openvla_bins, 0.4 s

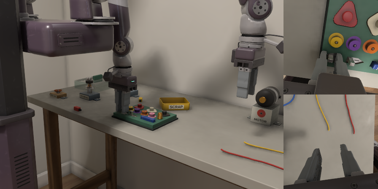R 290 -8 786, -2 96 27, -65 19 -74, 40. L -70 49 1020, -3 96 27, 76 19 -62, 19. Base. Camera 356, 2 -96 -27

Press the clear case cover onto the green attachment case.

128 128 128 128 128 128 109 128 124 127 128 128 128 65 128 128 128
